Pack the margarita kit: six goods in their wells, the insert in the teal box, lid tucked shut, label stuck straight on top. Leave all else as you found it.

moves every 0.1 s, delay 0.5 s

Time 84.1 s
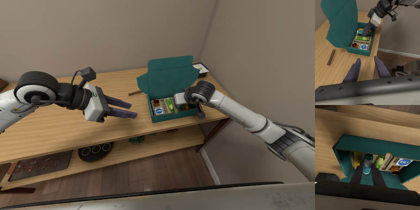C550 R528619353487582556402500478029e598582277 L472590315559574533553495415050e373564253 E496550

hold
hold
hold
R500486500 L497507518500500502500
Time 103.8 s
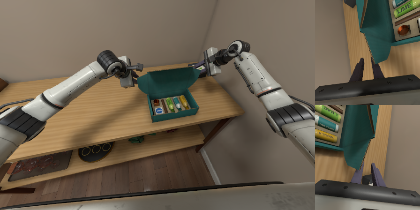C550 R551596395458574553483437576027e595567289 L468596377516574565517563424026e404564284 E496550

R501500487501501498500 L505500488500499501500
R500499484502502497500 L506499486500498503500
R498494483503504496500 L509494484501496505500
R495489483503505495500 L513489485501495506500
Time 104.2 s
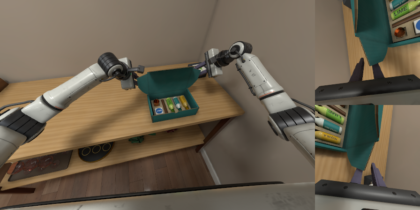C550 R551597392458574552483437576027e597569288 L470597374516574565517563424026e403565283 E496550

R490485483503506495500 L517485487501494507500
R486483484503507494500 L518482489500493507500
R489481488503507493500 L515480492500492507500
R489480491502506494500 L514481495500493507500e526477517
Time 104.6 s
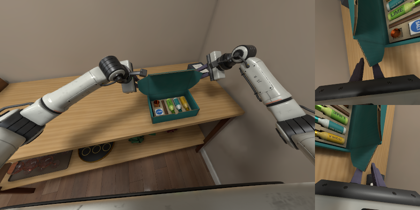C550 R553596385462575555483436575027e602571282 L471597368511575566516564425026e403566282 E496550

R489483494501505496500 L513484499499495505500e521472515
R490488497501504498500 L511487501499497503500e516475511
R492493498 L508493501500498501500e508483506
R494498498499501501500 L505497501500498499500e504490503
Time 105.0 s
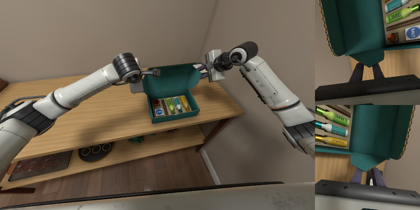C550 R550590378475575562483434573027e605571279 L476590362498574567516566427026e410562287 E496550

R497499499499501501500 L503499500e501495501
hold
hold
L501499500500501499500
